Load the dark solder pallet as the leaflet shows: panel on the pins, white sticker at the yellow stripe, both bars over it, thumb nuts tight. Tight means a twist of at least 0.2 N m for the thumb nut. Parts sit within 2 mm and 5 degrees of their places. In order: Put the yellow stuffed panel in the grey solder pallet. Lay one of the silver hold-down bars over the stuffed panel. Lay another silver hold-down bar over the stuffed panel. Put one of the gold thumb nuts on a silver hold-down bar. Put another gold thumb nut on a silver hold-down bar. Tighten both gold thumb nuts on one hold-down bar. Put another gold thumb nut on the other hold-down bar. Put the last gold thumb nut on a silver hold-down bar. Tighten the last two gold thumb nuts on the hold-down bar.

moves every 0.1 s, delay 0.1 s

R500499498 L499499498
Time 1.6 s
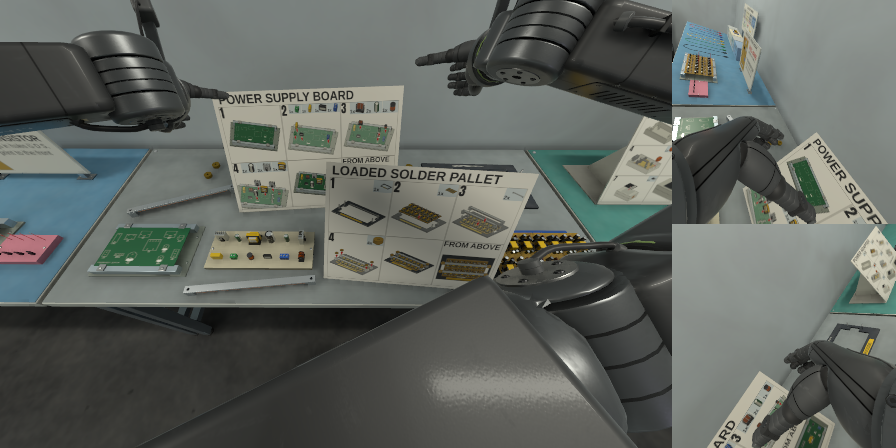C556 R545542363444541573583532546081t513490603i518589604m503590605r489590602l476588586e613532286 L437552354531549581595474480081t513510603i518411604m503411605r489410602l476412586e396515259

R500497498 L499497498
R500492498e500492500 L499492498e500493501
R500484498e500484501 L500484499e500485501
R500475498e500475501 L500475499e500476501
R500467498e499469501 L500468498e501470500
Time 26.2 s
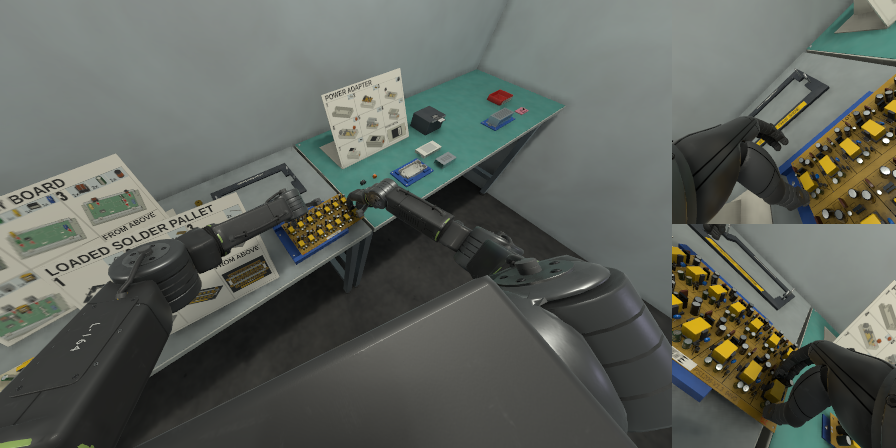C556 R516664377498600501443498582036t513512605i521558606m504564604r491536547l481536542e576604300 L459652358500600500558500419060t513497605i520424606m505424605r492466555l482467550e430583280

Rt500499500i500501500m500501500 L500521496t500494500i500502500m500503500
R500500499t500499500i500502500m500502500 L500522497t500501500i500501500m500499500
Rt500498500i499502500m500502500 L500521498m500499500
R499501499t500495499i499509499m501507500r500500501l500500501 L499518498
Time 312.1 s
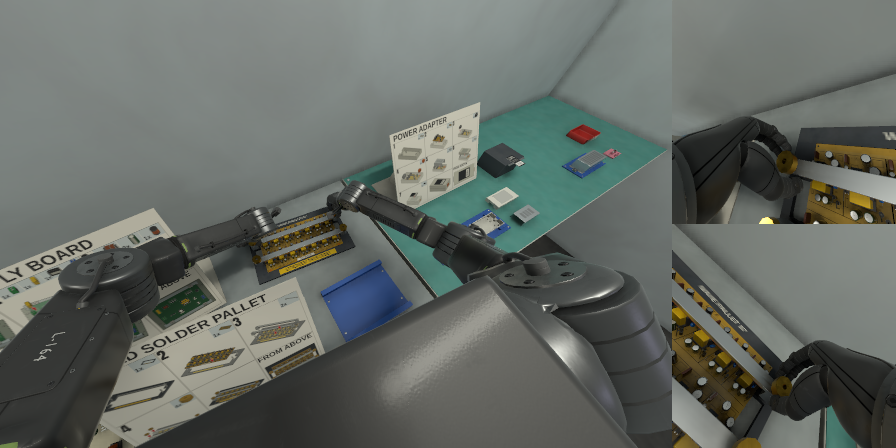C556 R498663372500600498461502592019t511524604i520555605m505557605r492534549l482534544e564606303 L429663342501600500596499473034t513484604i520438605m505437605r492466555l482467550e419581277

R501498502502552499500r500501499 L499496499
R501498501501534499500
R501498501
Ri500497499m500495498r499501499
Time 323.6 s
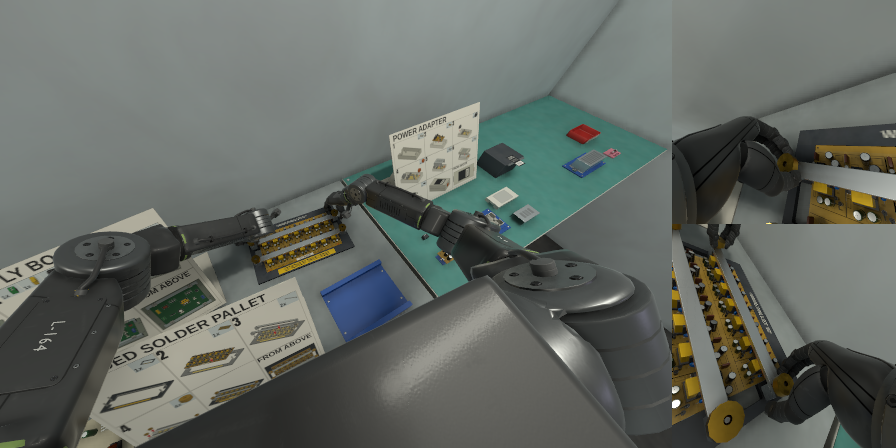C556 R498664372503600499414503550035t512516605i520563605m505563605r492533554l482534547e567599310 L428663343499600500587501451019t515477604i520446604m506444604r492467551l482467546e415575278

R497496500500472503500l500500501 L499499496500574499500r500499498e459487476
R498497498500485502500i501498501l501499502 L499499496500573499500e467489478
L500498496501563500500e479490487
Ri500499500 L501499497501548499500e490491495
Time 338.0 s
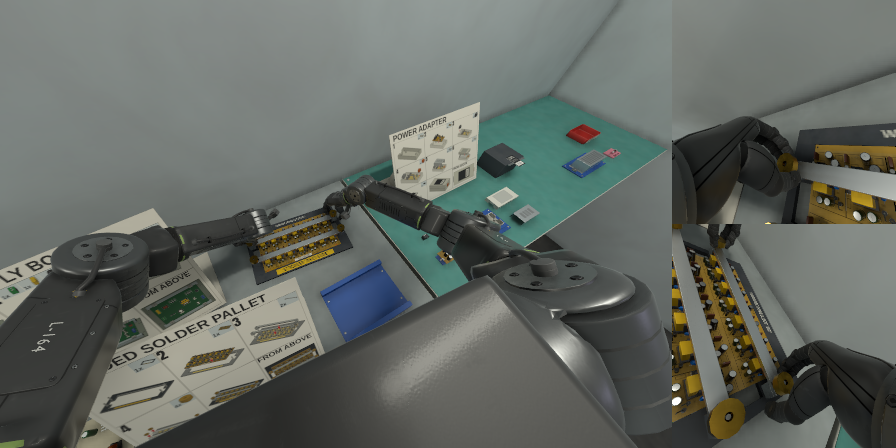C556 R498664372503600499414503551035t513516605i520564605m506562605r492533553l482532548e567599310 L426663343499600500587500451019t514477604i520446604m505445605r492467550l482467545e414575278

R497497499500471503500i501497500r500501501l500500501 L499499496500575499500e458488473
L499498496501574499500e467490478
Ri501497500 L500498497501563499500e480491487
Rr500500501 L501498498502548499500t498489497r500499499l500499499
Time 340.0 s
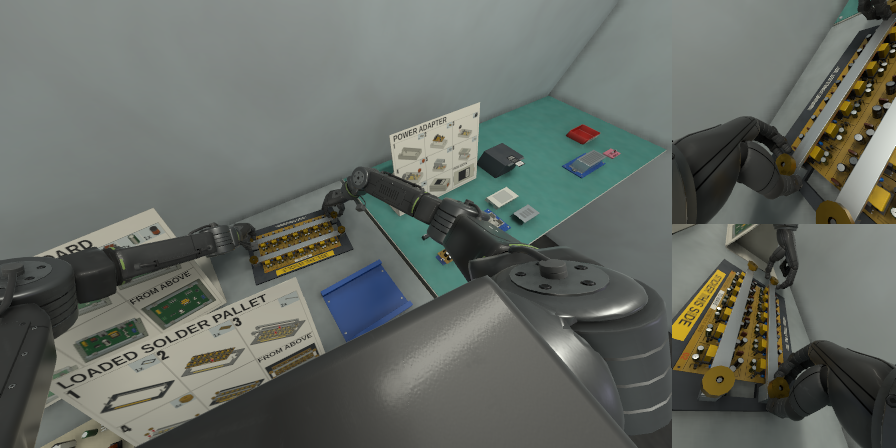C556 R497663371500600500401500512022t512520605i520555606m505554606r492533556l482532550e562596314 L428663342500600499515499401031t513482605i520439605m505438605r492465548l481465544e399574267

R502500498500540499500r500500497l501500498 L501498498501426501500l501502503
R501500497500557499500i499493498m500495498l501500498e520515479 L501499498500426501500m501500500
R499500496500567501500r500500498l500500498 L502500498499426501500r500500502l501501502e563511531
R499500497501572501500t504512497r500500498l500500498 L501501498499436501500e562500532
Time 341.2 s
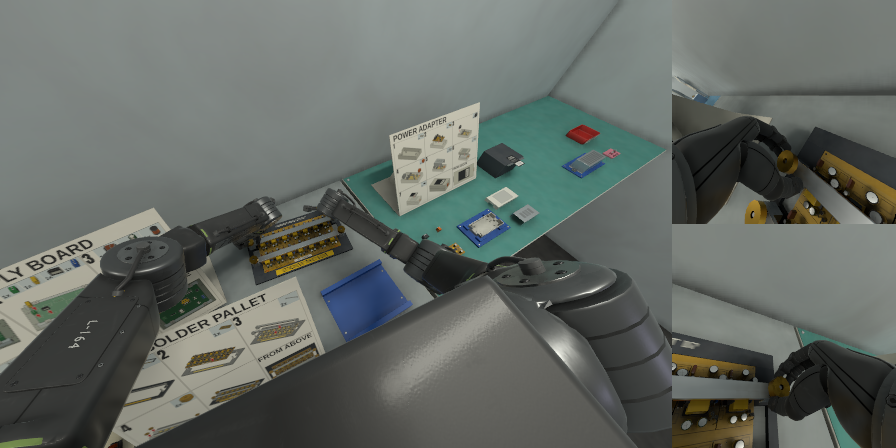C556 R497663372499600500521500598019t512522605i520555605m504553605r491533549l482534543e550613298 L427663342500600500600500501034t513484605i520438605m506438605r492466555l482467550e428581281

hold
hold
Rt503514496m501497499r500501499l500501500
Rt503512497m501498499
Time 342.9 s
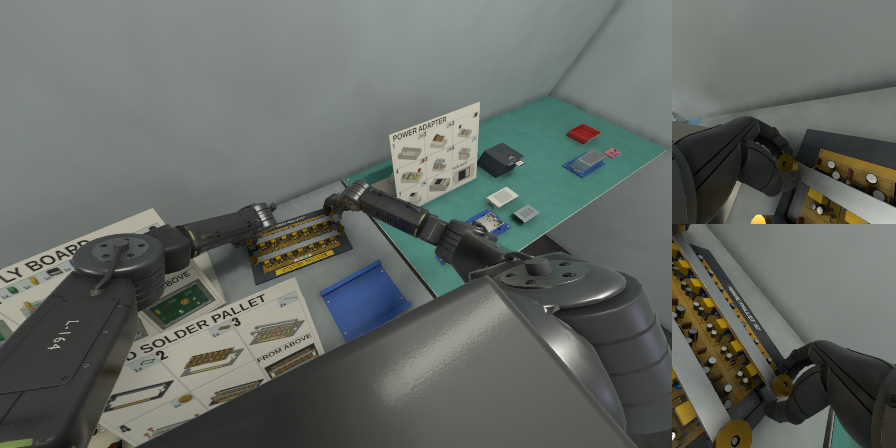C556 R497664370503600499427503569035t513515605i520563605m505562605r492534553l482533547e567602307 L426663343499600500596501471019t514477604i520446604m505445604r492466551l483467546e419577279

R499495503501451503500i500498500r500500502l500500501 L499499495500573499500i499502500r500500498l500500498e451485474
R497496500500468503500i500497500l500500501 L499499495500575499500r500499498l500499498e457488474
R498497499500482502500i500497500l500500501 L499499495500575499500t498488497e465490476
Ri501496500l500500501 L500499497501566500500t497489497i500503499e478491485
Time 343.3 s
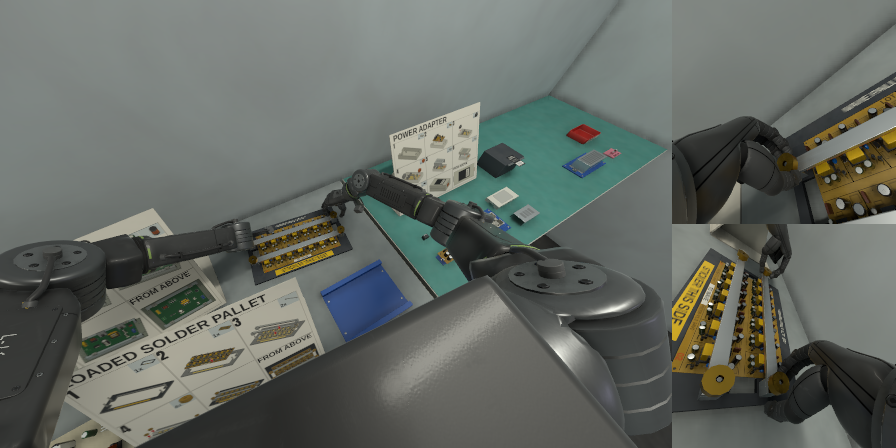C556 R498663372501600500402501521035t513516605i520565606m505562605r492534555l482533548e563597313 L426663342500600500558500419019t515476604i520445605m505445604r492466549l482467544e404572272

Rl500500501 L501498498501551500500i500504499m500505499r500499499l500499499e489492494
L501498499501533499500
Ri501497499l500500501 L501498500501518499500
hold
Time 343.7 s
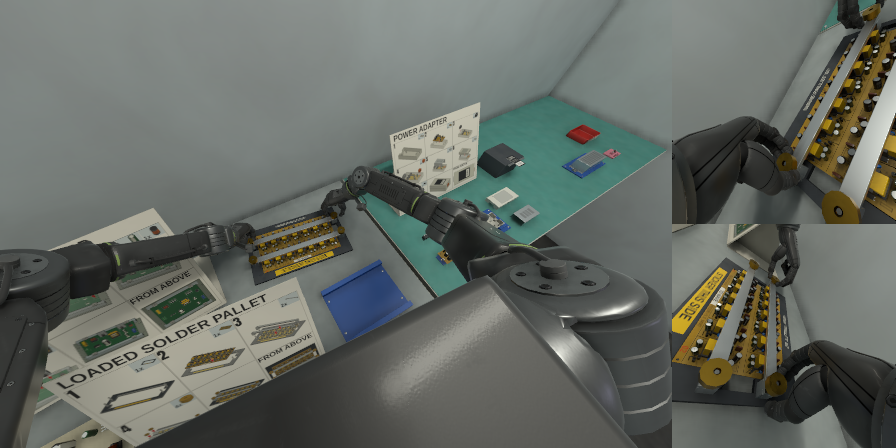C556 R497663372500600500401500511034t513516605i520563606m505562605r492534555l482533549e562596314 L427663342499600499495499400019t513476604i520445605m505444605r492465548l482466543e399569269

hold
hold
hold
R499498495i500499500 Lt499493498i500502500m500503499r500499500
R498497492t500503500i500497500m500497500 L500498498500501500500t500498500i500501500m500501500r500499500
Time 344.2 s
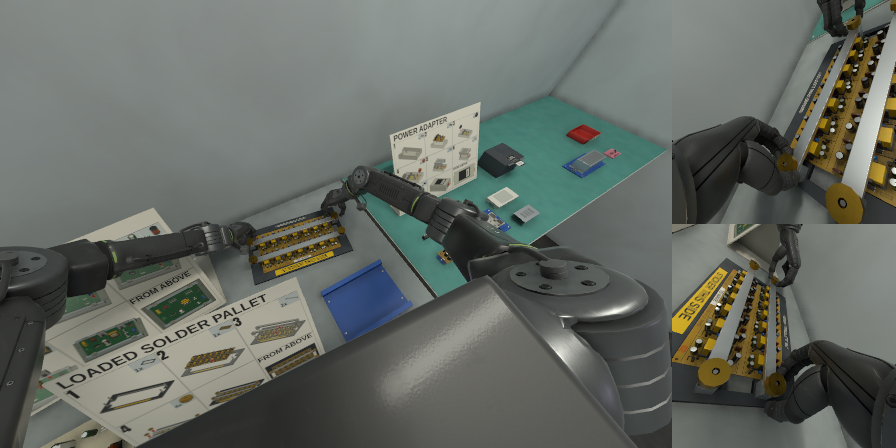C556 R497663372500600500401500511034t513516605i520562605m505562605r492534555l482533550e562596314 L427663342500600500484500401019t513476604i520446605m505444605r492465547l482465543e399568269

R498497492500501500500t500509500i500492500m500491500 Lt500501500i500499500m500499500r500501500
Rt500503499i500499500m500499499 L501498498500497500500t500501500i500498500m500498500r500501500
Rt500507499i500497500m500497499r500500499l501500499 L502499498500478500500t500502500i500498500m500498500
R499499498500501500500t501511497i499497499m500497498r500500497l501500498 L501500498500456500500t500502500i500497500m500497500e502527490
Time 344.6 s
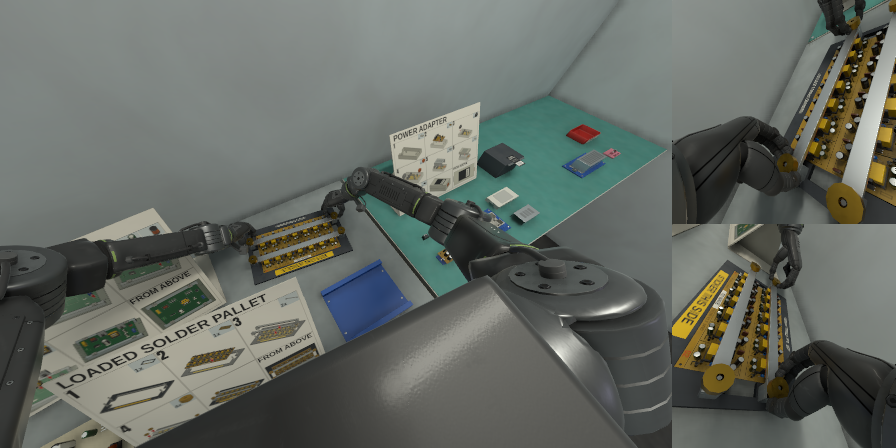C556 R497662370500600500401500511025t513520605i520557605m505557606r492534555l482533550e563597314 L427662342500600500484500401022t513478605i520445605m505443605r492465547l482465543e398568269

Rt501513497i499495499m500495499 L500500498500438500500t500505500i500495500m500495500r500500502l500500501
R499499498500504500500t501513497i499495499m500495499l500500498 L499499498501429501500r500502503l500501502e524530506
R500500499500521499500r500500498l500500498 L500498498501426501500i500497500r500501505l500502505
R501500498500542499500r500500498 L500499498501426501500i500498500l500501503
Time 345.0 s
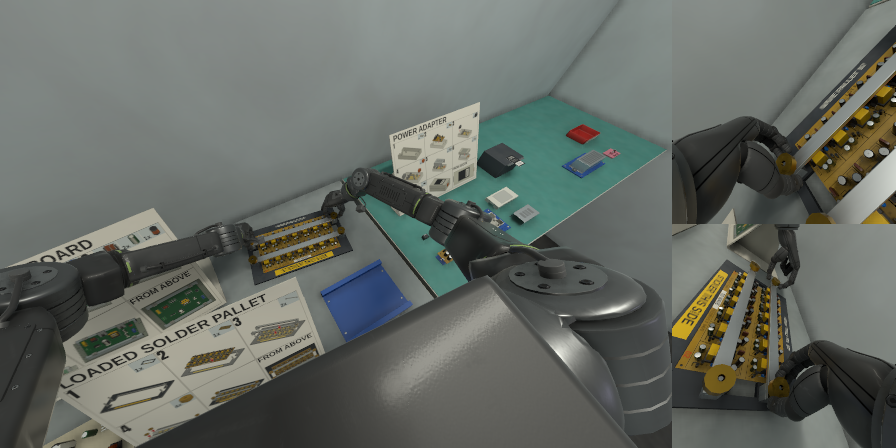C556 R497663370500600500401500512021t513522604i519556605m505555604r492534553l483533548e563597314 L427663342501600499527499404029t513481605i520440605m505438605r492465548l482465543e400576267

R500500497500558500500r500500498l500500498 L501499498500427501500r500500502e553519526
R499499496501566501500r500500498 L502500498499428501500r500500502l500500501e562508532
R498499497502570502500r500500498l500501498 L502499498499439501500e559497533
R498499498502573501500t504511497m499494498r500500498 L501498499499452502500r500500503l501500503e553492527
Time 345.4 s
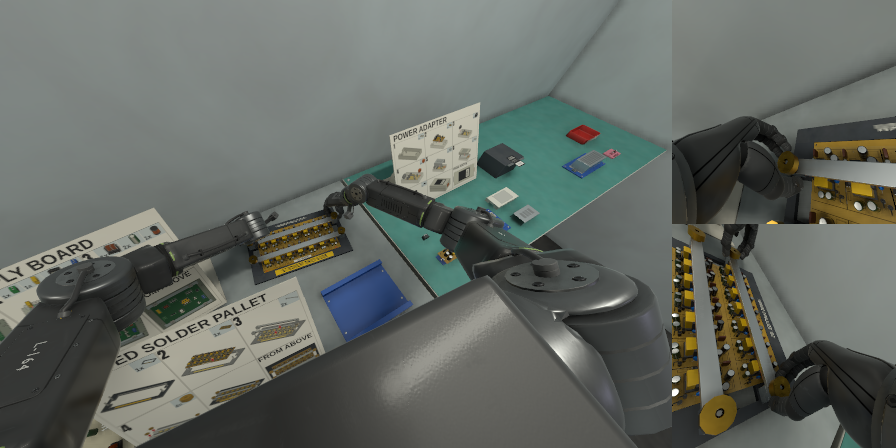C556 R497663370502600499414502551020t511523604i520556605m506556605r492534551l482533546e569599310 L427663342501600500587499450033t513483605i520438605m505437605r492466552l482467547e414583274

R498498499502576501500 L499497499500470502500
R498498499502576500500
R499498500503565500500i500494498r499501499l500501499 Ll500500501
R499498502502550499500
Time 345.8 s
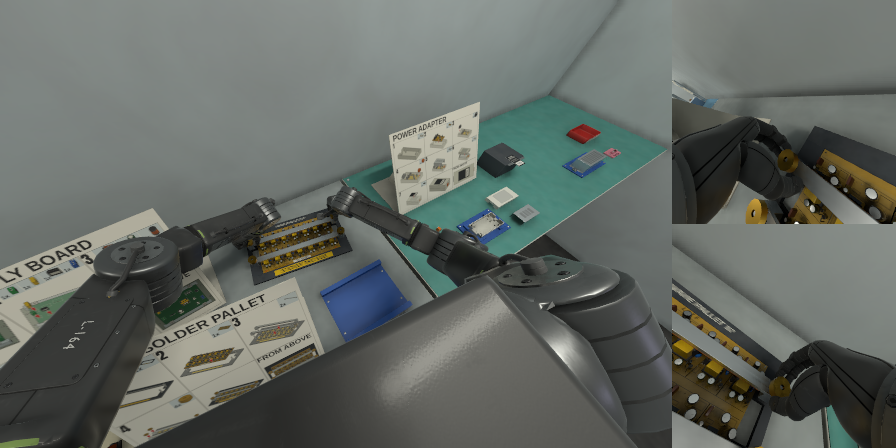C556 R496663370500600498482502598020t511523604i519556605m505556604r492534548l482534544e561609301 L426663342500600500600500499033t513483605i520438605m505437605r492466556l482467550e426581280

R500499502502532499500 L500499499500499500500
hold
Rt504512497i499496499m500496499r500501499l500500499
R500498500 L500499499
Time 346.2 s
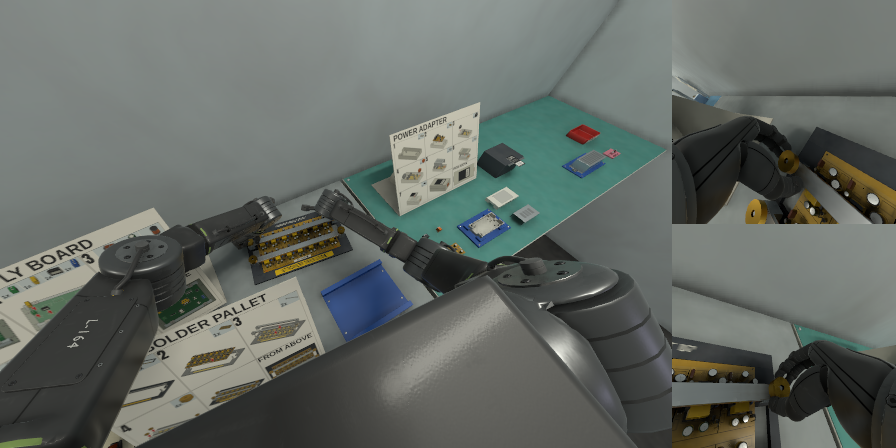C556 R497663371500600500524500597020t511523604i520555605m505555604r491535548l482535543e550613299 L427662342500600500600500501033t513483605i520438605m505437605r492466556l482467550e427581281

hold
hold
hold
R500499500500501500500t503509498i499497499m500497499r500501500 L498499499
Rt501503500i500499500m500499500r500501500 L496499500t499497500i500502500m501503500e502496502
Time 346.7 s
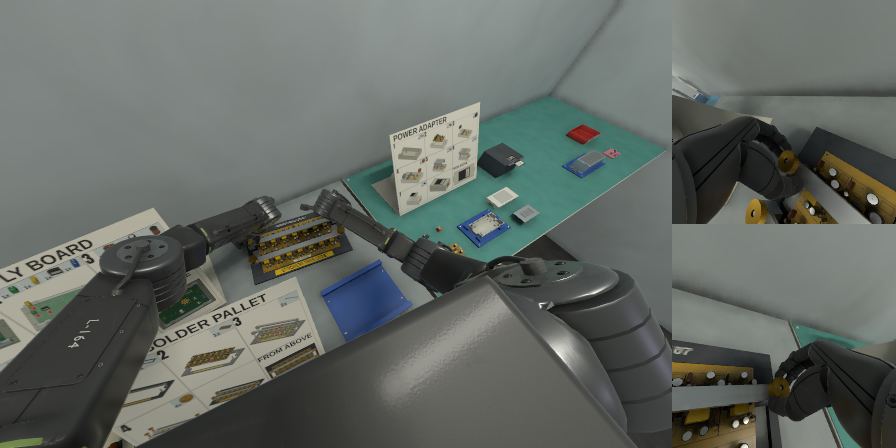C556 R497663371500600500528500596020t512522604i520555605m505555604r491535547l481535542e550613299 L427662342500600500600500501033t513483605i520438605m505437605r492466556l482467550e427581281

Rt500499500i500501500m500501500r500499500 Lt499491500i500507500m501508500
R500499500500497500500t500499500i500501500r500499500 L497499500501501500500t500498500i500504501m500504500
R500499499500478500500t500499500i500502500m500502500 Lt501494499i499502500m500503499r500500499l500500499
R500499499500456500500t500498500i500503500m500503500 L499499499500501500500t501490497i499503499m500503498r500500497l500500498
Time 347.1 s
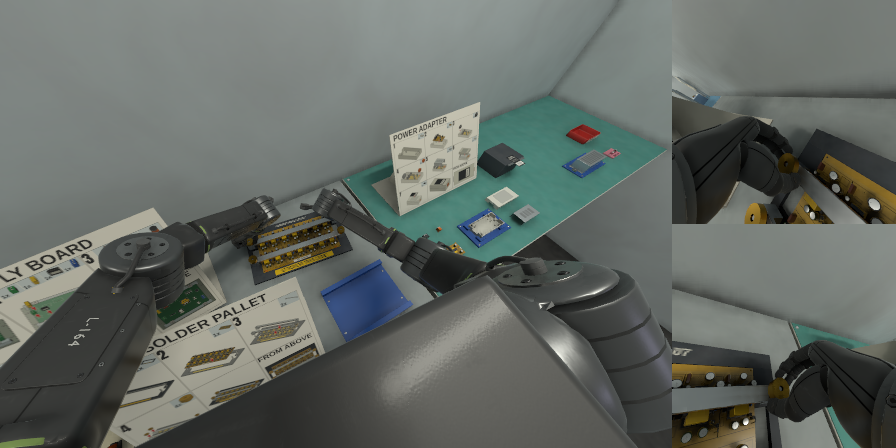C556 R497662371500600500527500596024t512520605i520556605m505556605r492535547l481535542e549613299 L426662343500600500600500501024t512479605i520442606m505443605r492466556l482467550e427579281

R501499498500438500500t501496499i500505500m500505500r500500501l500500501e550481512 Lt501487496i499505498m500505498
R501499497500429500500m500505500r500499503l500499503 L499499499500504500500r500500497l501500498
R502499497500425501500t501497500r500499506l501497504 L499499499500522500500t501488497l501500498
R502498497500424501500t500499500i500502500l500499503 L499499498500543500500m499505499r500500498
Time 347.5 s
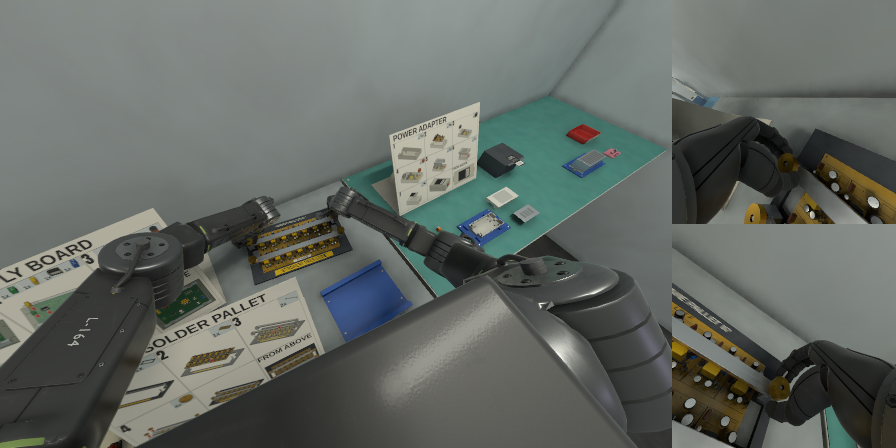C556 R497663370501600499466501594032t513516604i520561605m505561605r492534549l481534544e561609301 L426663343500600500600500499020t513477604i519445604m506444604r492466552l482467548e427579281

R503498499500426501500m501501500l500500502 L499499497500560500500r500500498l500500498
R503497502500429502500t500501500r500500502l500500501 L499499496500568500500r500500498
R501496504501441503500r500500502l501500501 L499499496500572499500t499489497i500502500r500500498l500500498
R498495503501454504500l501500501 L499499496500574499500r500500498e452487474
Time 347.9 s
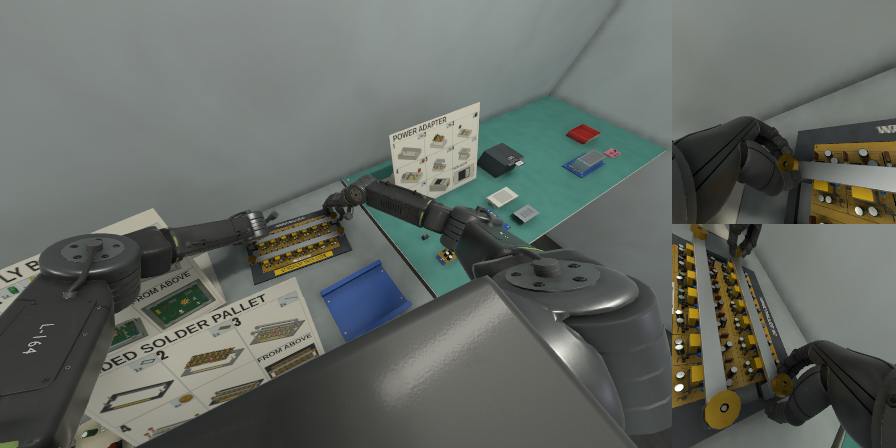C556 R498664370503600499410503543035t513516604i520564605m505562605r492534554l482533547e568598311 L426663343499600500582501443019t515477604i519445604m504445604r492467550l482467545e414575278

R497496500501471503500r500500502l500500501 L499499496500575499500t497489497m501503499r499499498l500499498e457489472
Ri501497500r500500501l500500501 L498498496500574499500e466491476
Rl500500501 L500498496501563499500e479491486
Rl500500501 L501498498501548499500m500505498r500499499l500499499e491492495
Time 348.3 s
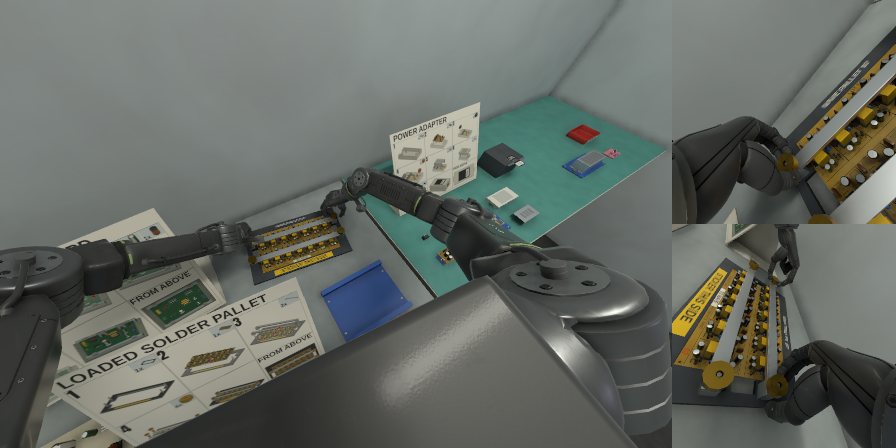C556 R497663371500600501401500512034t513516604i520563605m505562605r492534555l482533548e564596314 L426663342500600499518499402019t514476604i520445605m505444605r491466548l482466543e401571271

Rl500500501 L501498499502529499500i499504499
Ri500501500 L501498500r500499499
hold
hold
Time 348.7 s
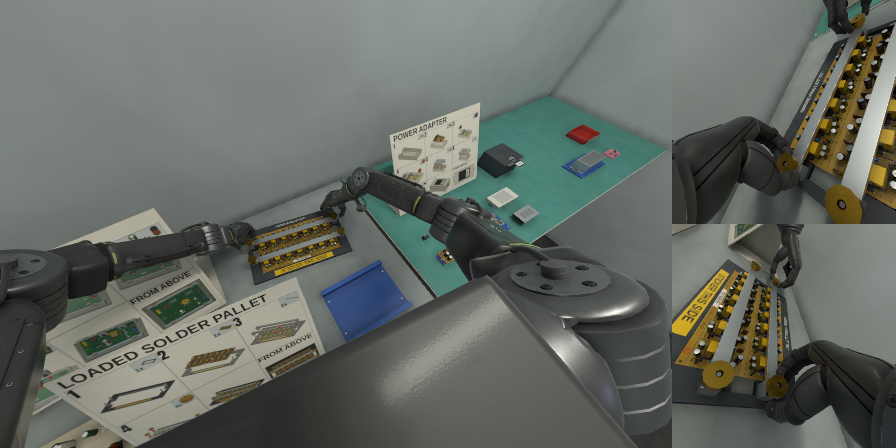C556 R497663371500600501401500511034t513516604i520562605m505562605r492534555l482533549e563596314 L426663342500600500486500401019t513476604i519445605m505444604r492465547l482465543e398569269

L501499499500501500500
hold
hold
R499499497t500501500i499499500m500499500 Lt498492498i500502500m500504499r500499500
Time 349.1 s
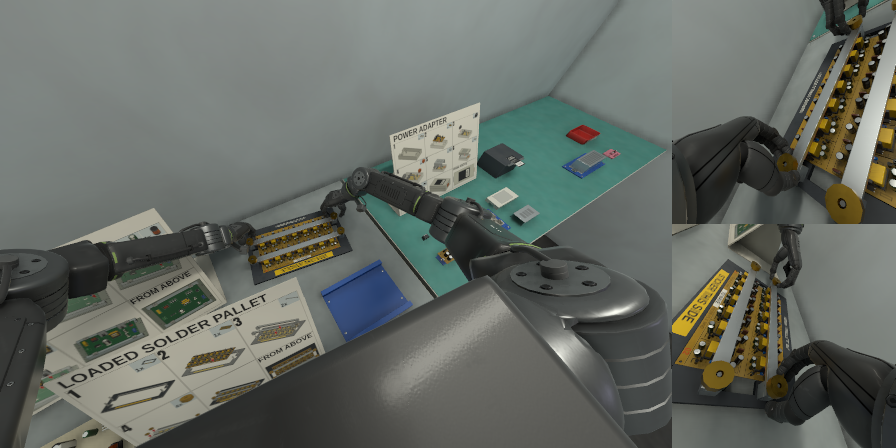C556 R497663371500600501401500511034t513516604i520563605m505562605r492534555l482533549e563596314 L426663342500600500485500401019t513476604i519445605m505444604r492465547l482465543e398569269

R499499496500501500500t500507500i499493500m500493500 L500499499500501500500t499497500i500501500m500502500
R499499496t500509500i500491500m500492500 Lt501500500i500499500m500499500r500501500
Rt500504500i500499500m500499500 L500499499500497500500t501501500i500498500r500501500
Rt501508498i500499499m500499499r500500498l501500498 L501500498500478500500t500501500i500498500m500498500e499515493
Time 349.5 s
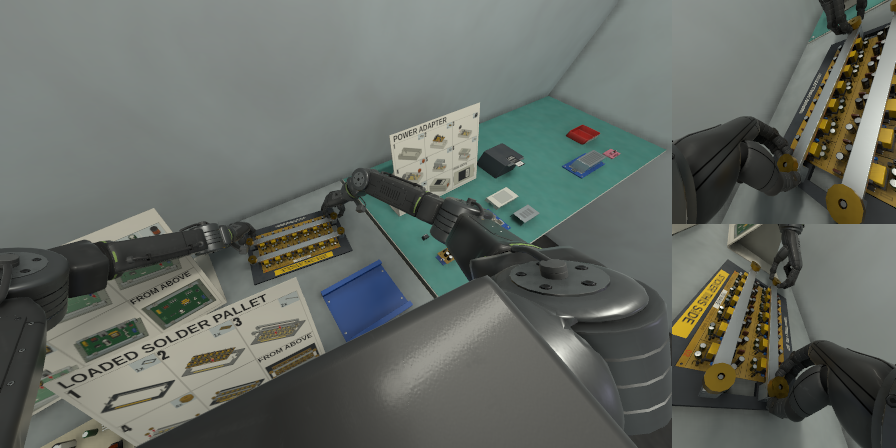C556 R497663370500600501401500512023t512521605i520556605m505556605r492534555l482533549e563596314 L426663342500600500484500401021t513478605i519445605m505443605r492465547l482465543e399569269

R499500498500504500500t501511497i499497499m500497499 L501500497500456500500t500502500i500497500m500497500
R500500498500523499500r500500497 L501499497500438500500t500504500i500496500m500496500e511532496
R500500498500543499500t501511497i499495499m500496499l500500498e519509486 L500498498501429501500i500497500m500497500
R500499497500560500500t502511497m499495499r500500498 L500498499501427501500t500502500
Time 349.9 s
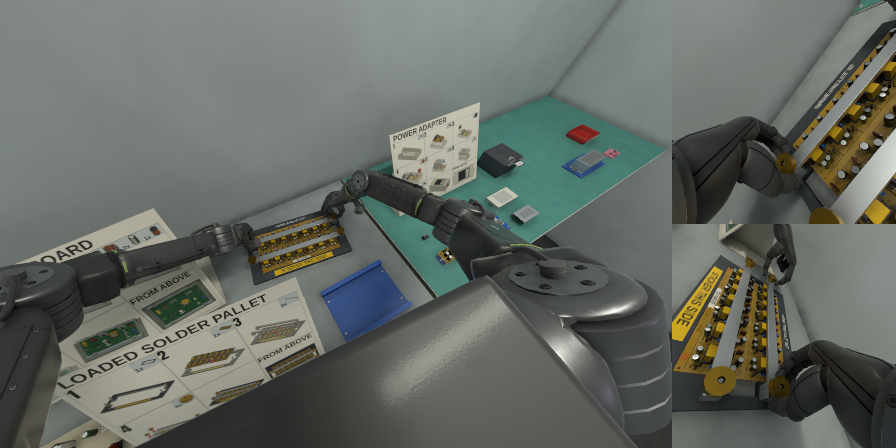C556 R497663370501600500401501517021t512523604i520557605m506556604r492534553l482533548e564596314 L427663342501600499518499402027t513480605i519441605m505440605r492465547l482465543e399574267

R499499497501568502500r500500498l500500498 L501499499501426501500
R499499498502572502500r500500498l500501498 L501499499500426501500t500502500i500499500r500500501l500501503e554521525
R499498499502574502500t503510498i500495499m500494498r500500498 L502500498499427501500i500498500r500501505e563509532
R499498499502575501500r500500498l500501498 L501500497499438501500m500499500r500501504l500501505e560498532
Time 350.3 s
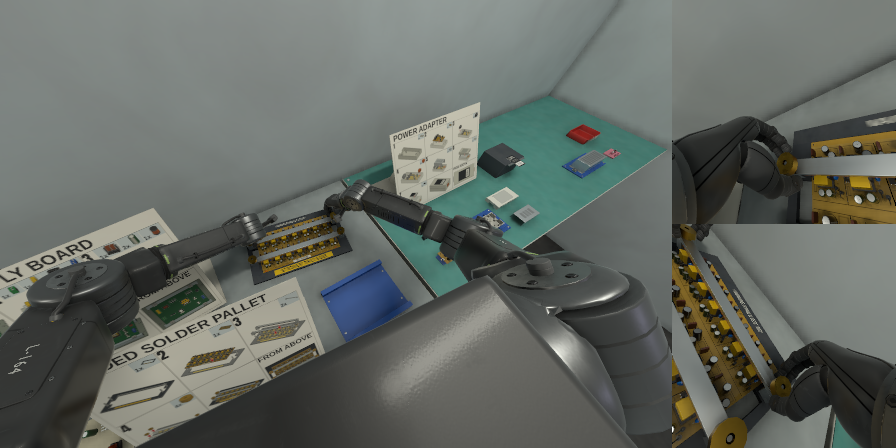C556 R497663369501600498439502579020t512524603i519556605m505557605r492534550l482534545e569601307 L426663343501600500587499451031t513483605i519439605m505438605r492465548l482466544e409582271

R499498499502575500500 L500499498499452502500t499501500l500501503e553492526
R500498501502564499500 L499497499500470502500r500500504
R500498502502549499500r500501499l500501499 Ll500500501
R500498502502530499500 Ll501500501
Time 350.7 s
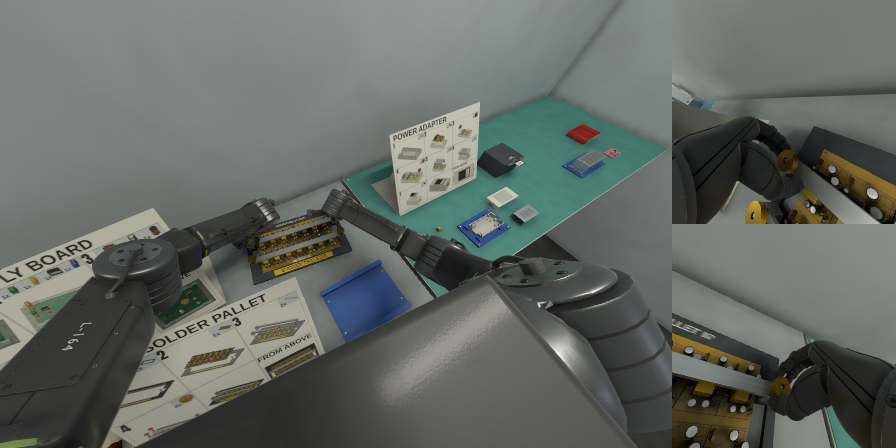C556 R497663370499600499508501600020t512524604i520555605m505556605r492534549l482535543e556611300 L426663342500600500600500498034t512484605i519438605m505437605r492466553l482467548e425581280

L500498499r500500502l501500502
R501499501501507499500
Rt504512497i499497500r500501499
hold
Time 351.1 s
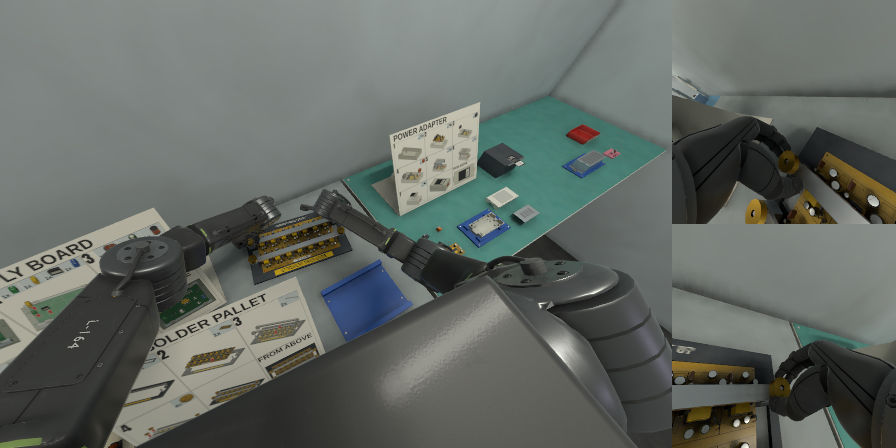C556 R497663370500600500527500596020t511523604i520555605m505556605r492535548l482535543e550613299 L426662343500600500600500502034t512484605i519438605m505437605r492466556l482467550e427581281

hold
R501499501t503510498i499498499m500496499 L498499499e502497502
R501499501500501500500t501504499i500499499m500499499 L496499500t500497500i501501501m500502501e502496502
Rt500499500i500501500m500501500 L496499500500501500500t500491500i501507501m500508501
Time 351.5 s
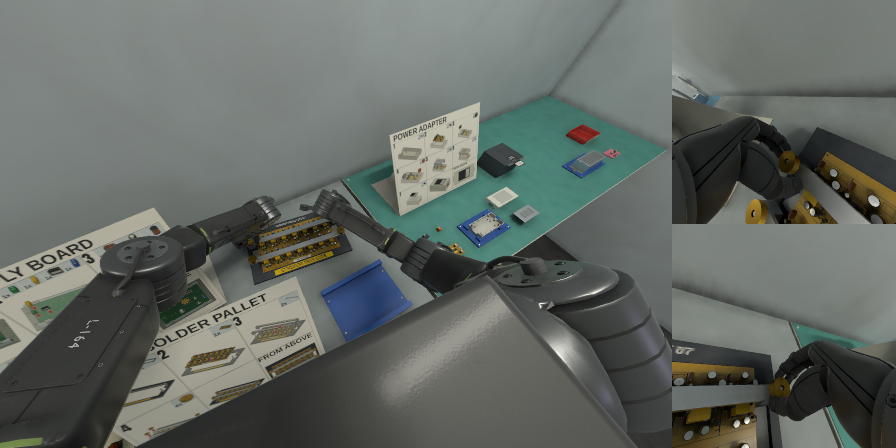C556 R497663371500600500528500596020t511523604i520555605m505556605r492535547l482535543e549613299 L426663343500600500600500502034t512484605i519438605m505437605r492466556l482467550e427581281

R501499501500498500500t500499500i500502500 Lt500494500i500506500m500506500
R501499500500481500500t500499500i500502500m500502500 Lt501493499i499503499m500503499r500500499
R500499499500460500500t501499500i500503500m500503500 Lt501490497i499503498m500503498r500500497l500500498
R501499498500444500500t501497499i500505500m500505500r500499501l500500501 Lt501486496i500504499m500504498
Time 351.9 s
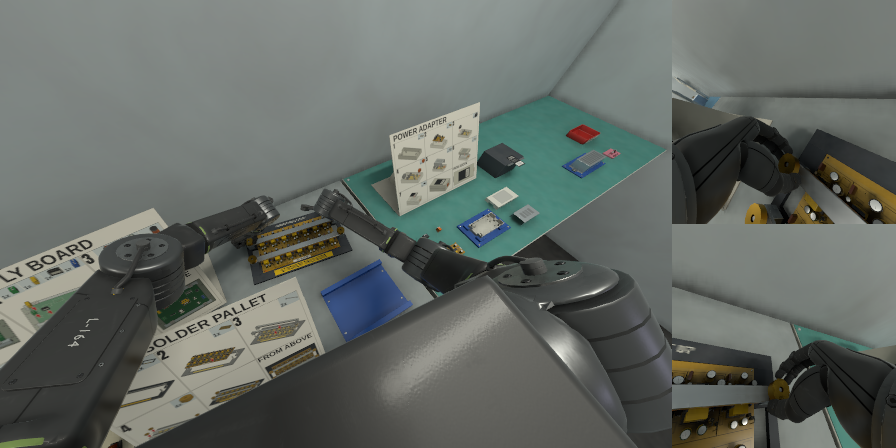C556 R497663371500600500520500598026t511519605i520557605m505557604r492535547l482535543e550613299 L426663343500600500600500501023t512478605i519443605m505443605r492466555l482467550e427580281

R501499497500435500500t501497500i500505501r500500503l500499503 L499499499500504500500
R502499498500432501500t501497500m500503501r500499503l501497503 L499499499501522500500m500504499r500500498l501500498
R501499498500431501500t501499500i500502500r500499506l500499503 L499499498501544500500i499504499r500500498
R502498499500432501500l501498503 L499499497500561500500i499503499r500500498l500500498
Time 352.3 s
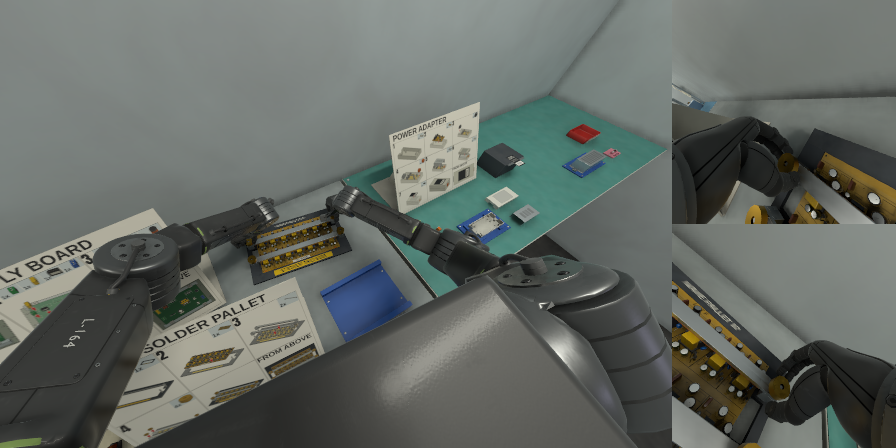C556 R496663370501600499455502589034t513516604i520562606m505562605r492534550l482533546e563608302 L425663343499600500600501490019t513477604i520445605m505444605r492466552l483467547e425579281

R502497501501434502500 L499499496500570499500r500500498l500500498
R501496502501445502500r500500502l500499502 L499499496500574499500r500500498
R499495503501458503500 L499499495500575499500r500500498l500499498e452485474
R498496502501474502500l500500501 L499499495500576499500r500499498e459487475
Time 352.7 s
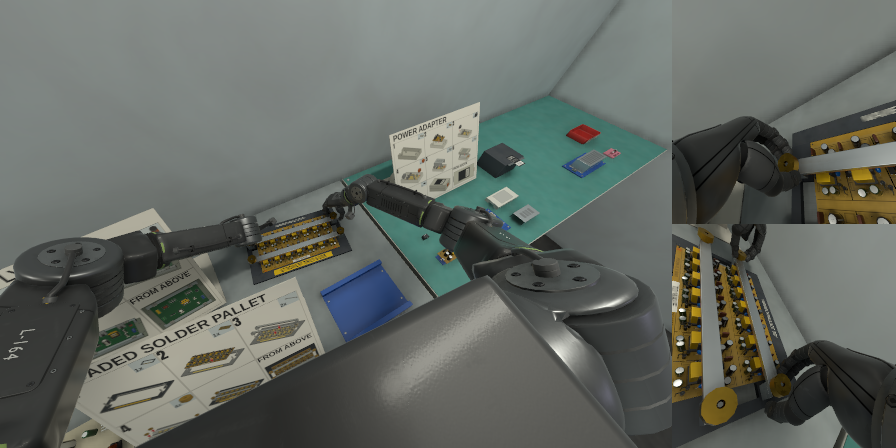C556 R497663370502600499412502547034t513516604i520563605m505563605r492534555l482532548e568598310 L425663343500600500576500434019t514477604i519445605m505445605r492467550l482467545e410574276

L499499496500573500500e469489479
Rl500501501 L500499497501561500500t498490497l500499499e483489490
L501498498501546499500e494489499
L502498499501528499500t497491498i500505499m500506498r499499499
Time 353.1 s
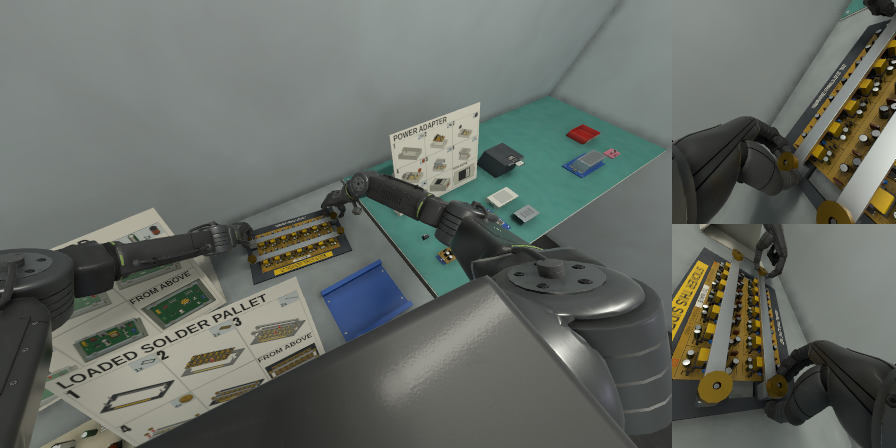C556 R497663371500600501404500526034t513516604i520563605m505563605r492534555l482532549e566596313 L426663342499600499509499400019t515475604i520444605m505443605r492466548l482466543e399570269

hold
hold
hold
hold
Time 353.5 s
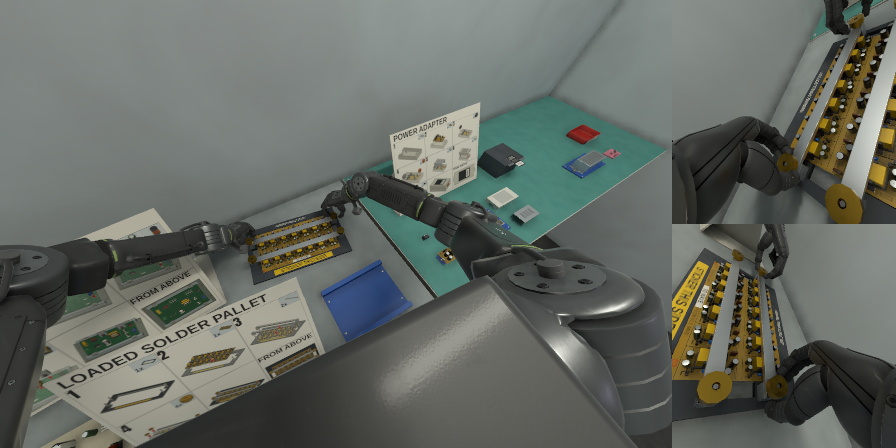C556 R497663371500600500403500526034t513516604i520563605m505563605r492534555l482533550e566596313 L426663342500600500485500401019t513476604i520445605m505443605r491465547l482465543e399568269

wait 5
L502499499500501500500t500495499i500501500m500503499
Lt501500500i500499500m500501500
Lt500501500m500499500
L501499498500497500500t500501500i500498500m500498500
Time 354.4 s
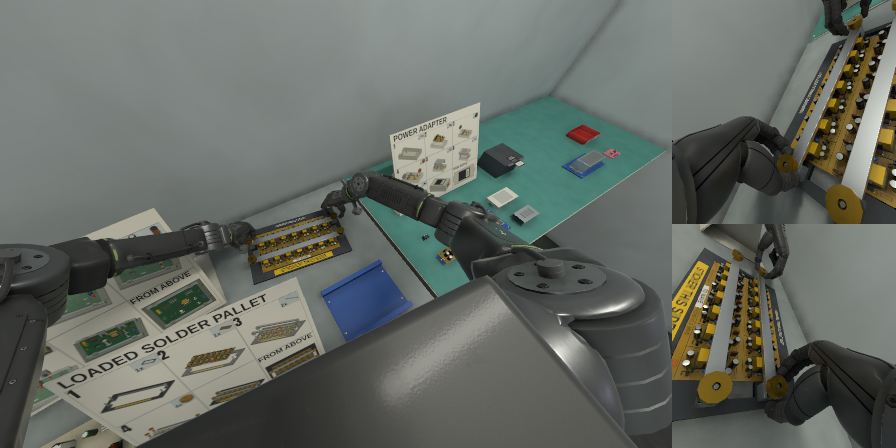C556 R497663371500600500404500526034t513516604i520563605m505563605r492534555l482533550e566596313 L426663343500600500484500401021t512478605i520445605m505443605r491465547l482465543e399568270

L501500497500479500500t500502500i500497500m500497500
L500500497500457500500t500502500i500497500m500497500e501528490
R500499498 L500499497500438500500t500505500i500496500m500496500r500501503l500501502
L499498498501428501500i500496501l501502503e523530506
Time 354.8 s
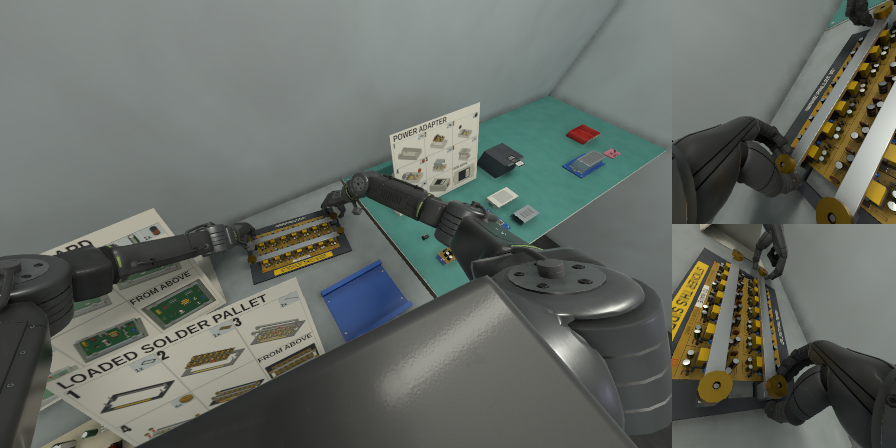C556 R497663371500600500403500526034t513516604i520563605m505563605r492534555l482533550e566597313 L427663342500600499508499400027t512480605i520442605m505440605r491465547l482465543e398571268

L501498499501425501500r500502504l500501503
L501499499501424502500t500502500r500500505
L502499499500424501500i500499500r500500504l500500501e556521526
L502500497499426501500l500500501e564510531
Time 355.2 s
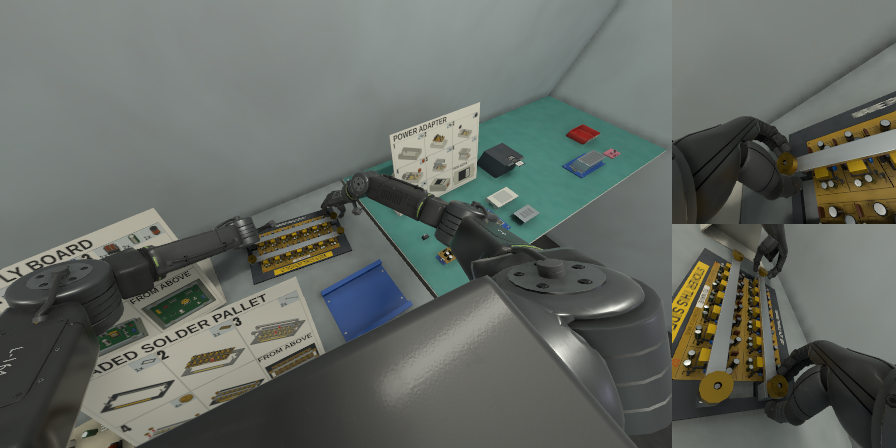C556 R497663371500600500404500526034t513516604i520563605m505563605r492534555l482533550e566596313 L426662343501600500576499435033t512484605i520438606m505437605r491467553l482466546e406580270

L501500497499438501500r500500502l500500501e561499531
L500498498500454502500l500500501e551494525
L499497499500472502500l500500501
Ll500500501
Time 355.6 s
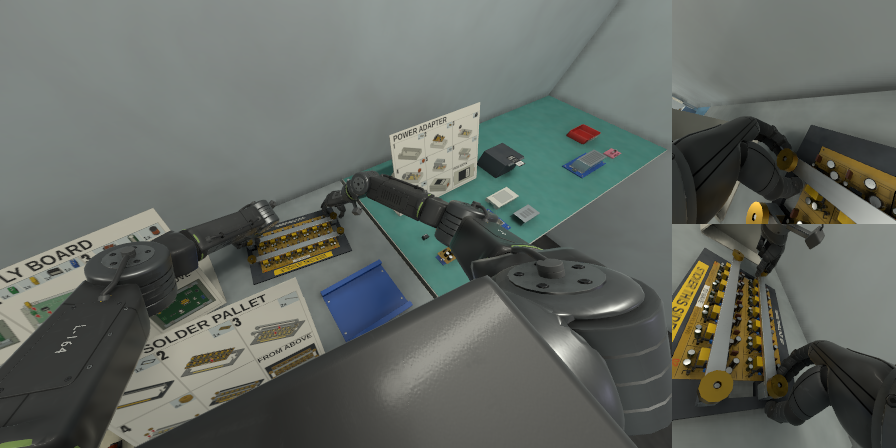C556 R497663371500600500404500526034t513516604i520563605m505563605r492534555l482533550e566596313 L426663342500600500600500494034t512484605i520437605m505437605r491466555l482466548e423582279

Ll500500501
L499498498500498500500
Ll501500501
hold
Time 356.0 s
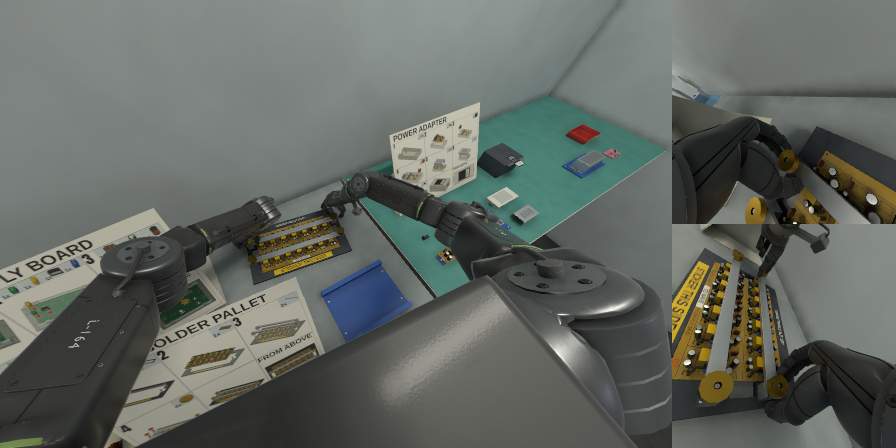C556 R497663371500600500403500526034t513516604i520563605m505563605r492534555l482533550e566596313 L426663342500600500600500502034t512484605i520437605m505437605r491466556l481466549e427581281

hold
hold
Ll500501501
L498500498
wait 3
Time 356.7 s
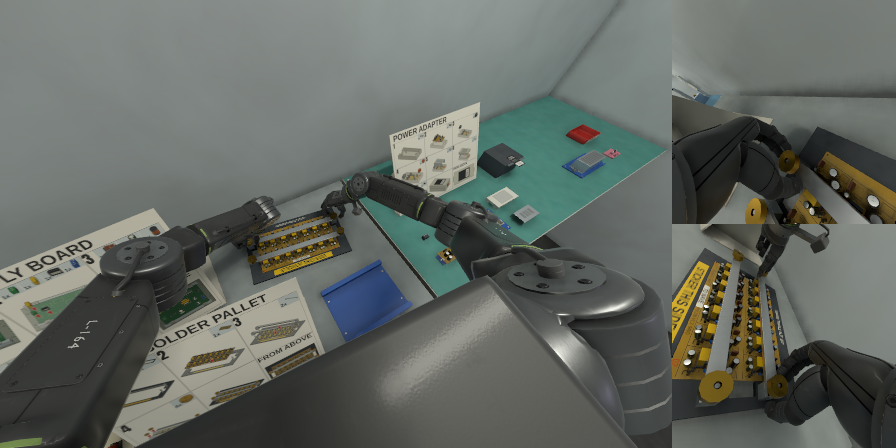C556 R497663371500600500403500526034t513516604i520563605m505563605r492534555l482533550e566596313 L426663342500600500600500502034t512484605i520437605m505437605r491466556l482467550e427581280

hold
R498499497 L498499500
R497500496t500502500i500498500m500497500 L496500500t500497500i500503500m500502500
Rt500508500i500492500m500491500 L496500500t500491500i500509500m500508500
R498500497500501500500t500504500i500496500m500496499 L497500499500501500500t500496500i500504500m500504500
Rt500506499i500498500m500497499r500500499 Lt501493498i499503499m500503499r500500499l500500499
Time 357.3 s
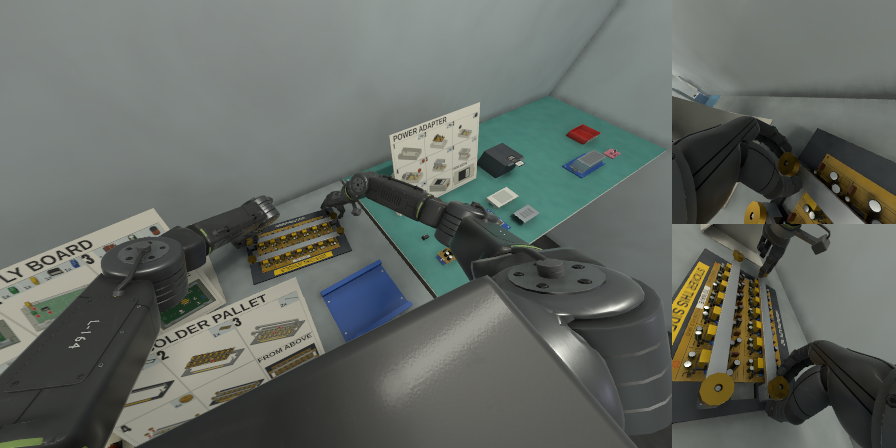C556 R496663370500600500404500526032t513517604i520562605m505561605r492534555l482533550e566597313 L425663343500600500600500502031t512482605i520439605m505439605r491466556l482467550e427581280

Rt501511497i499496499m500496498r500500498l500500498 Lt501488497i499505499m500504499r500500497l501500498
Rt501516496i499493499m500493498r500500497l501500498 Lt502482495i499508498m500507498
R499499499500503500500i499493498 Ll501500498
R500499499500520499500t501516496m500493498r500500498l501500498 Lt502483495i499507498m499506498r500500498l501500498
